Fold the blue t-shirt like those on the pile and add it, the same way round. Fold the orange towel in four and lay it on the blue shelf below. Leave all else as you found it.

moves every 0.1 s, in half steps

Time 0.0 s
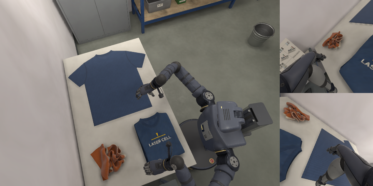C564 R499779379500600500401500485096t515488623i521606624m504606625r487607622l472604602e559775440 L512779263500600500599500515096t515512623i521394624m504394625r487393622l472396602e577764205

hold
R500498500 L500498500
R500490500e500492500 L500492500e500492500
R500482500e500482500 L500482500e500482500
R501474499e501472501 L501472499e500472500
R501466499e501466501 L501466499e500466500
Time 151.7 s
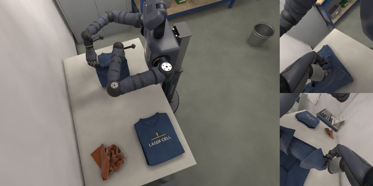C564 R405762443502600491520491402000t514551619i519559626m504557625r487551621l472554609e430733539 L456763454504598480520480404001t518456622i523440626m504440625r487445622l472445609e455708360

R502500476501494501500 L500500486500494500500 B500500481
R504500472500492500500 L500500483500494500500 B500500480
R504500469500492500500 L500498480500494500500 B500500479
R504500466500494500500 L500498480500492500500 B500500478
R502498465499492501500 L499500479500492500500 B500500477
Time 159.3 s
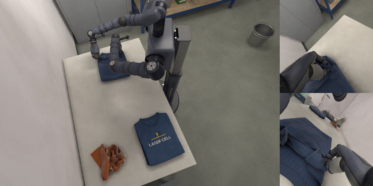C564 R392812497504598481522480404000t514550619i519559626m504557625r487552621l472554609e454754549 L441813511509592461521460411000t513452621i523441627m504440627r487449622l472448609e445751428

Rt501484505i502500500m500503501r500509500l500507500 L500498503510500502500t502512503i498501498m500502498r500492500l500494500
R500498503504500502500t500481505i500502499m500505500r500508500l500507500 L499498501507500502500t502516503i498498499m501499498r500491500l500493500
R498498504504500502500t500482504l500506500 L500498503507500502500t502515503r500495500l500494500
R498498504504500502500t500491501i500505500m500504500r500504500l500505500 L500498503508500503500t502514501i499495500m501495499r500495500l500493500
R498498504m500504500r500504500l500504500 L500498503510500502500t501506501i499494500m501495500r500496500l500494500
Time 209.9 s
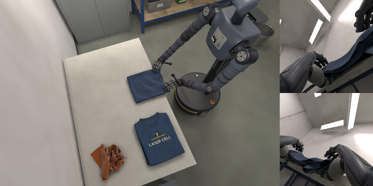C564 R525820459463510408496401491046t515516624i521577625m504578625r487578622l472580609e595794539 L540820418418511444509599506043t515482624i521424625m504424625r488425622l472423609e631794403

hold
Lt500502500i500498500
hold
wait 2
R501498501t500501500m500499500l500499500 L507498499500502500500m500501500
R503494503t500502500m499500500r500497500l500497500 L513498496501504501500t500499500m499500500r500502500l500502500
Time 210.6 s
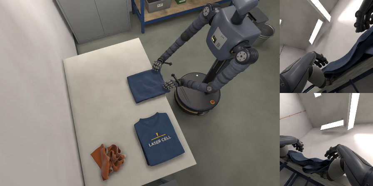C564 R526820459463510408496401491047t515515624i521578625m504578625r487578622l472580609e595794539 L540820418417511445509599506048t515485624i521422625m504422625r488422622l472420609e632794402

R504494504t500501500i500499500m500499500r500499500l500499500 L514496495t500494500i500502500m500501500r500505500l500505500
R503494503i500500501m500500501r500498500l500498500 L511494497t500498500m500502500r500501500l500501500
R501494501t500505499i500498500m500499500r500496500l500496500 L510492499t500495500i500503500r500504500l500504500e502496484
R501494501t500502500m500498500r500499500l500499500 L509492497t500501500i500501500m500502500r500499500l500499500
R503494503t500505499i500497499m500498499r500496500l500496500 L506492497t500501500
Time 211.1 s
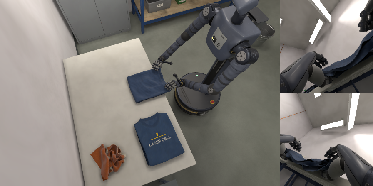C564 R526818460463510408496401491042t515519624i521576625m504577625r488574622l472576609e596794541 L543818417416511446509599506041t515480624i521425625m504424625r488426622l472424609e633793398

R501492501t500500501i500498500m500498500r500501500l500501500 L506494497t499500500m500499500r500500499l501500500
R500492503t500503500i500498500m500499500r500497500l500497500 L506492497t500499500i500501500m500501500r500500499l501500500
R500494503t500499500m500498500r500501500l500501500 L503492497t500499500i501500500m500499500r500502500l500502500
R500494500 L500494500t500495499i500502500m500501500r500505500l500505500
R500492500501500501500t499500500i500501500m500501500r500500499l501500500 L500492500t500498500i500502500m500503500r500501500l500501500
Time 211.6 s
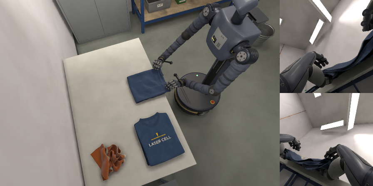C564 R526816460463510408496401491039t515520624i521574625m504574625r487574622l472575609e597794543 L544817416416511446509599506040t515480624i521425625m504424625r488427621l473425609e634793396

R500492500503500500500t500505500i500498500m500499500r500496500l500496500 L497492500500498497500t500495500i500503500m500501500r500503500l500503500
R499492499t500501500i500498500m500498500r500499500l500499500 L496492498t500500501m500502500r500499500l500499500
R499494499501500499500t500505500i500497500r500496500l500496500 L496494498501496499500t500497500i500502500r500504500l500504500
R499496499503500497500t500499500i500499500r500501500l500501500 L493496498501496499500t500501500i500501500m500502500r500499500l500499500
R497498497m500499500 L493498501501498499500
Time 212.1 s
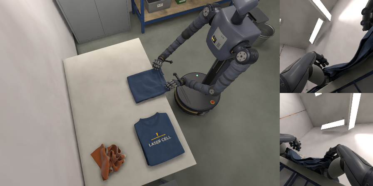C564 R526815460463513408495401488033t515524624i521571625m504572625r488570621l472572609e598794545 L543815416418513444510599507034t515477625i521429625m504427625r488430621l473428609e634793396

R497498497503500500500t499500500m500500501r500500501l500500499 L491498503501498499500t500501500m500501500r500498500l500499500
R497498494503500500500t499500500m500499500r500501500l500501500 L490498504503498497500
R497498494504498499500t500501500r500498500l500498500 L487496504502496496500t500499500m500499500r500502500l500502500
R496496493i500499500r500500499l500500501 L489496505m500501500r500501500l500501500
R496498493i500501500r500499500l500499500 L487498507501498499500m500499500r500502500l500501500
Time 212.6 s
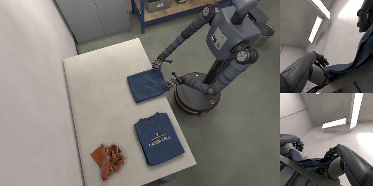C564 R525814459464515408495401485034t515523624i521571625m504571625r488571621l472572609e597794546 L540814417420515442512599509034t515478625i521429625m504428625r488429621l473427609e632793398

R497500491503498500500t500505499i500499500m500499500r500496500l500496500 L487500507503498497500t500495499i500502500m500501500r500504500l500504500
R495500491504498499500t501500500i500501500m500501500r500499500l500499500 L487500507503496497500t500499500i500501500m500501500r500500501l500499500
R496498496t500504500i500498500m500499500r500497500l500497500 L491500505r500498500l500498500
Rt500498500i500499500r500503500l500503500 Lr500498500
Lt500501500
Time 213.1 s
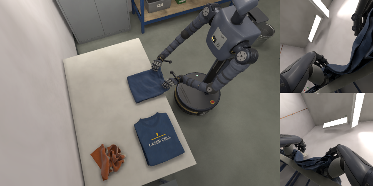C564 R524814457465517408494402484030t515525624i521570625m504571625r488568622l472570609e596793545 L538814418421517441514598511031t515476624i521430625m504429625r488429622l472427609e630793401

Rt500498500
hold
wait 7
Rt500502500i500498500m500498500r500497500l500498500 Lt500498500i500502500m500503500r500502500l500503500
R499500499t500506499r500494500l500494500 Lt501493499i500503500m500501500r500505500l500506500
Rt500502500m500497500r500497500l500497500 L499500501500500497500t500497500m500502500r500503500l500502500
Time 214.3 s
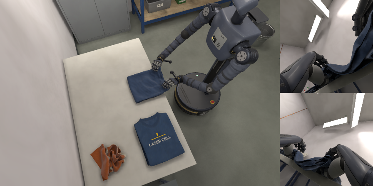C564 R524814457465517408494402484028t515525624i521569625m504569625r487568622l472570609e595793545 L538814418421517441514598511028t515475624i521432625m504431625r488432622l472430610e631793401

R500500500501500499500t500504500i500498500m500499500r500496500l500496500 Lt500495499i500503499r500505500l500504500
R500502500t501515496i500492498m500496498r500497500l500497500 L500502500t501485496i500508498m500505499r500504500l500504500
Rt500503500i500496500m500495500r500495500l500495500 Lt500497500i500504500m500504500r500504500l500505500
R500502500t500500501i500498501m500496501r500497500 L500502500501500499500t500500501m500504500
R499502501501500499500t499497502i500499501m500497501r500496500l501496500 Lt499503502i500501501m500503501r500504500l500504500
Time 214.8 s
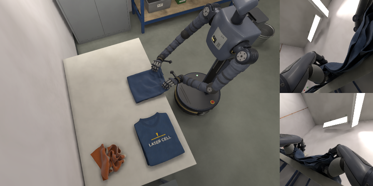C564 R524815457465518408493402483016t515532623i521564625m504563625r488562622l472564609e595793545 L538815418422519441515598511016t515467623i521437625m504436625r488437622l472436610e631793401

R499502501t500501501i500496500m500496500 L501502499t500499501i500503501m500504501
R501502501t500503500i500495500m500495500r500496500l500496500 Lt500497500i500504500m500504500r500504500l500504500
R500502500503500500500t500504500i500496500m500495500 L500502500501500499500t500496500i500505500m500505500r500503500
R500502500t500504500i500495500m500495500r500495500l500494500 L500502500t501489497i500506498m500503499r500505500l500504500
R500502500t500504500i500495500m500495500r500495500l500494500 L500502500t503475490i499513495m500507497l500504500
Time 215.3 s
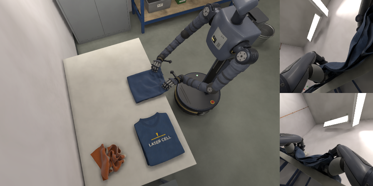C564 R524816457465520409493402481008t515534624i521558625m504557626r487557622l472558609e595793546 L538816418422520441516598512007t516464624i521443625m504441625r488443622l472441610e631793400

Rt500505500i500495500m500495500r500495500l500494500 L500502500t504465482i499519491m500510495r500504500l500504500
R500502500t500506500i500494500m500494500r500495500l500494500 L500500500501500499500
Rt500508499i500493499m500494499r500495500l500495500 L500500500
Rt500503499i500491498m500493499r500495500 Lt503468483i495518492m501509496
Rt501520494i499489496m500494497 Lm501510496r500502499l500501500
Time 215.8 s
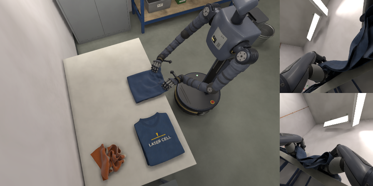C564 R524816457465520409493402481004t515533626i521553626m504551627r487549622l472549610e595793546 L538816418422521441517598513002t517460623i525444625m504443624r487446622l472445610e631793400

Rt503535486i498482493m501491495 Lt503468483
Rt505546477i498477489m501489493 Lt503468483i497520492
Lr500502500
Rt504545477i494477489m502487493 Lt503467482l501501500
Rt505545477i497475488 Lt502466482m500511495
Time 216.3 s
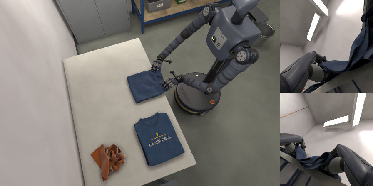C564 R524816457465520409493402481002t515535626i521553626m502551626r487548622l472549610e595793546 L538816418422521441517598513002t518461623i529445625m505442625r487447622l472446610e631793400

Ri497475488 Lr500502499l500501500
R500498500m500486493
R500492500501500499500 L500492500501500499500m500512495l500501500
R501484501504500499500 L501484501503500497500
R501478501506500497500 L503476500503500494500r501502500
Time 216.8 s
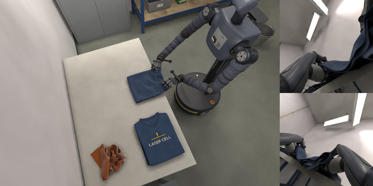C564 R524814457465522409492402480002t517535626i522553626m509552627r487548622l472549610e596793548 L538814418422522441518597514002t518461623i529446625m503443625r487448622l472448610e632793399

R501472501506500497500 L501472499503500494500t502465482
R503468500506500497500 L500468500504500493500
R501468501507500499500 L501466499506500492500
R501466501507500499500 L503464500506498494500t502465481i490518492r500502499l500501500
R500466500507500496500 L503466500506498494500
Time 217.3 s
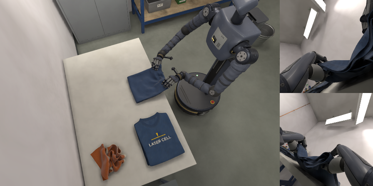C564 R524806458466528410490404474002t517535626i522553626m509552627r487548622l472549610e597790555 L538806418424530442524595518001t518460624i530445625m503443626r488449622l472448610e634792394

R500468500507500496500 L500468500504500493500m502512494
R501470501506500497500 L500470500504500493500e498494483
R503474500504500499500 L501474499504500496500
R503478500504500499500 L503480500503500497500m500513494
L501488501
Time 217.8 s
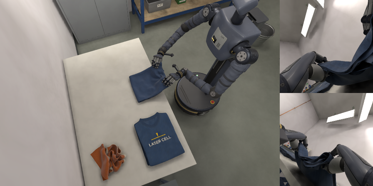C564 R525799458467534412487406468002t517535626i522552626m509552627r487548622l472549610e596787561 L538799418426537443529593522001t518460624i529446625m505443626r487450622l472449610e634791391

R500496500 L500494500501498499500
hold
L500500500500500500500
hold
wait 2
R500496500 L500498500
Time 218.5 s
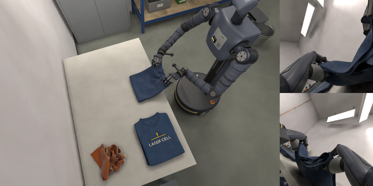C564 R525798458467534412488406468002t517535626i522552626m509552627r487548622l472549610e595787562 L538798418427537443529593523001t518460624i529446625m504443626r487450622l472449610e634791391

R500488500e503488500 L500488500e500486500
R501476501e504474499 L500474500e500472500
R501464501e503464500 L503464500e500462500
R500456500e500460503 L503456500e501460499
R500448500e498456504 L500450500e500458497
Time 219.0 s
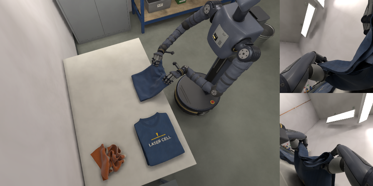C564 R524791458467534412488406468002t517535626i522552626m509552627r487548622l472549610e596780562 L539790418427537443529593523001t518460624i529446625m504443626r487450622l472449610e634784391

R500450500e500456506 L500452500e499458499
R500458500e500458503 L500456500e500460500
R501460499e501460501 L500458500e500460500
R501462499e503460500 L500462500e500460500
R501462501e503460500 L500462500e500460500
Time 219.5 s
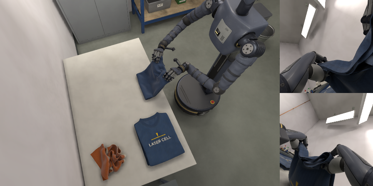C564 R524778458467534412487406468002t517535626i522552626m509552627r487548622l472549610e595769562 L538778418427537443529593523001t518460624i529446625m504443626r487450622l472449610e633772390

R501460501e501460501 L501460501e500460500
R500458500e501460501 L501458501e501460499
R500460500e500460500 L500458500e501460499
R500460500e500460500 L501462499e501460499
R500460500e500460500 L501462499e501460499
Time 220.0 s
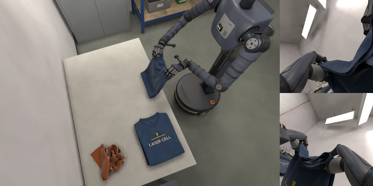C564 R525767458467534412487406468002t517535626i522552626m509552627r487548622l472549610e596758562 L538767418427537443529593523001t518460624i529446625m504443626r487450622l472449610e633761390

R500460500e500460500 L500460500e500460500
R500460500e501460501 L500458500e500460500
R500460500e501460501 L500460500e500460500
R500466500e501462499 L500468500e501460501
R501478499e502468496 L500478500e500466503
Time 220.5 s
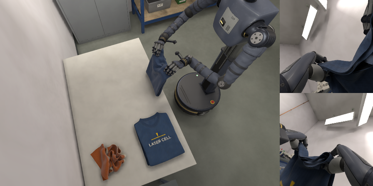C564 R524757458467534412487406468002t517535626i522552626m509552627r487548622l472549610e596747562 L538757418427537443529593523001t518460624i529446625m504443626r487450622l472449610e634750391

Re501484499 Le501482501
R500498500
hold
hold
hold
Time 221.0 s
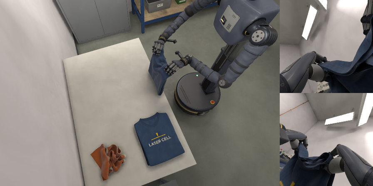C564 R524756458467534412487406468002t517535626i522552626m509552627r487548622l472549610e596745561 L538756418427537443529593523001t518460624i529446625m504443626r487450622l472449610e634748391

hold
Re509506495
Re522516485
Re530522474
Re532524470
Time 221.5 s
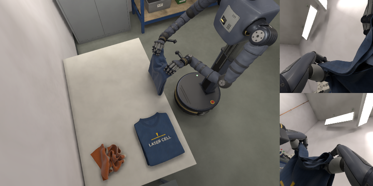C564 R524756458467534412488406468002t517535626i522552626m509552627r487548622l472549610e599748558 L538756418427537443529593523001t518460624i529446625m504443626r487450622l472449610e634748391

Re532524467
Re532524464
Re532522461
Re532522456
Re531520451
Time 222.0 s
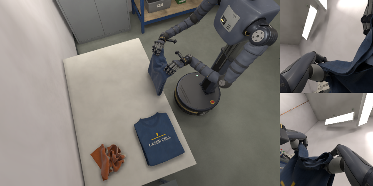C564 R524756458467534412487406468002t517535626i522552626m509552627r487548622l472549610e608754547 L538756418427537443529593523001t518460624i529446625m504443626r487450622l472449610e634748391

R501492499500502497500e521512469 L500492500500500497500
R500484500500502492500e510502496 L500482500499502493500
R499476501500502489500 L499476499500502492500
R497474500500502486500 L499474499502500490500
R499472499499502484500 L499472499502500487500
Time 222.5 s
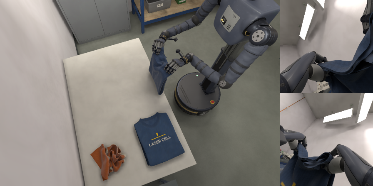C564 R524751458468537413479407468002t517535626i522552626m509552627r487548622l472549610e610755546 L538751418429542444535591523001t518460624i529446625m504443626r487450622l472449610e633747389

R499470499499504484500 L499470499500500486500
R500470497499504482500 L497468497500500486500
R500468497498504480500 L497466497502500487500
R500466497498502480500 L500466497500502486500r500501500
R499466496499502479500 L500466497500502486500
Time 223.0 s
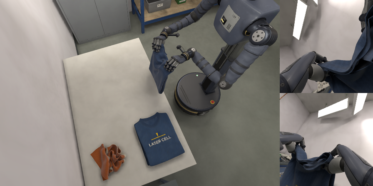C564 R524743457473541413462412470002t516535626i522552626m509552627r487548622l472549610e606751555 L538743417435552445547585524001t518460624i529446625m504443626r487450622l472449610e632746387

R499468496501504477500 L499466496502500484500e485488493
R500468494499504476500 L499466496502500482500
R500468494499504476500 L500468494502502482500
R502468493499504476500 L500470494502502482500
R502472493499506476500 L500470492502502482500
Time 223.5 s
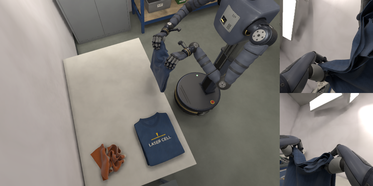C564 R524735455479546414442423473002t516535626i522552626m509552627r487548622l472549610e591738569 L538735416444563446561575525000t517460623i529446625m504443626r487450622l472449610e628743386

R502476493499506476500 L500474492502504482500i490518492
R503478494499508476500 L502478490502504482500
R506482492501510477500 L503480489502506479500
R512484486503510477500e448442506 L507482485503508480500r500501500
R517484481503510477500e452450496 L509482478503508480500
